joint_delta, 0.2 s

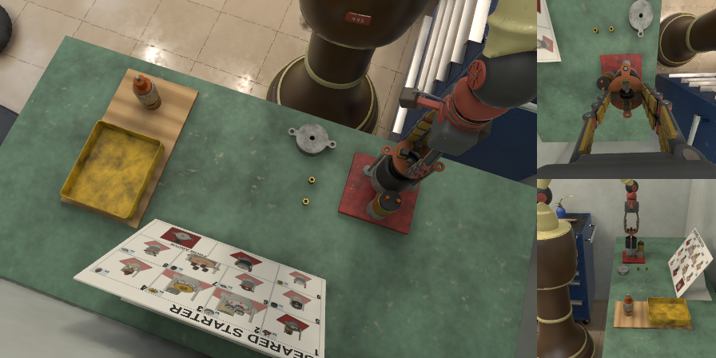R joints -16 17 36 90 0 36 -69, 565 151 1065, 1 0 -100, -100 9 -1, 62. Torso joints 405. Base. Camera 871 -75 1741, -27 -5 -96, -23 97 1

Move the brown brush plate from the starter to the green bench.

R500496495500500512500483 B500500500
